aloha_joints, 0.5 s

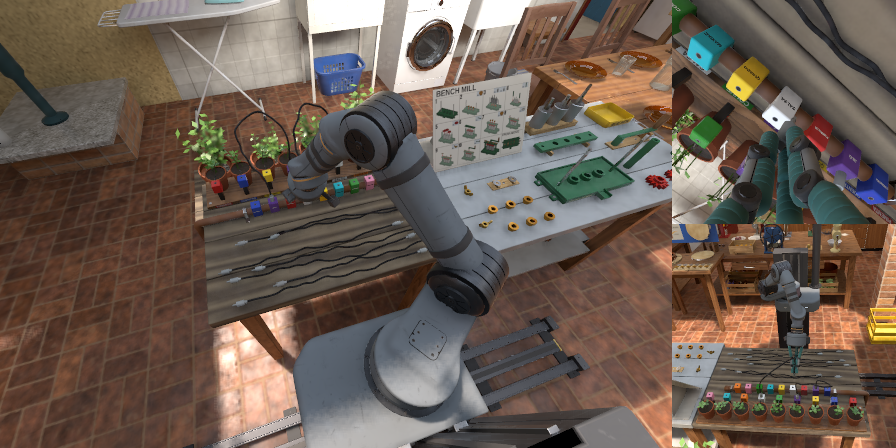R joints 56 -89 41 105 -81 24 12, 628 60 117, 56 -4 -83, -82 11 -56, 10. Torso joints 765. Base. Head -17 54. Camera 9 147 790, 56 -17 -81, -29 -96 0
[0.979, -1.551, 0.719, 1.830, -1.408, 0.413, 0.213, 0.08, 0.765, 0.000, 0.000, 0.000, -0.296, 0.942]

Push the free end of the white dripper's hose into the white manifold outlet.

[1.122, -1.609, 0.864, 1.639, -1.605, 0.340, 0.334, 0.00, 0.765, 0.000, 0.000, 0.000, -0.295, 0.942]
